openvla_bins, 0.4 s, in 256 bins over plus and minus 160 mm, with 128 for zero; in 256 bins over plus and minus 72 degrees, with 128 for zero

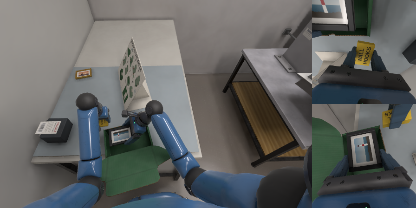R -146 149 746, -62 57 53, -24 -79 57, 90. L -277 85 789, -2 42 91, -100 6 -6, 44. Base. Camera 818, 0 -59 -80

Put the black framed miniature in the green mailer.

119 135 123 128 127 126 215 128 128 128 128 128 128 113 128 128 128
